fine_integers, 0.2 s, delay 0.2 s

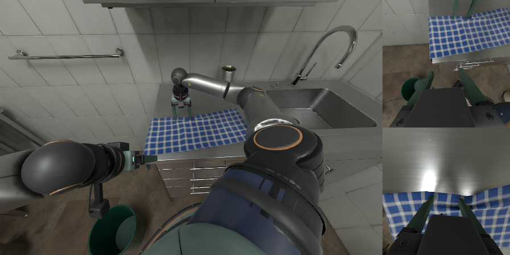R 458 -395 924, 1 -1 -100, -75 -66 0, 63. L 330 -99 1038, 26 -44 -86, -72 -68 12, 63. Head -48 48. Camera 92 -58 1396, 45 -50 -74, -74 -67 0
45756,-39502,92399,28546,-12996,160,6290,33041,-9917,103828,25524,-10533,6065,6339,-8393,8388

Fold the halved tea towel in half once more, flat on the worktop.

46572,-37546,91996,28383,-13411,64,6297,33092,-9939,103803,25526,-10532,6054,6339,-8390,8387
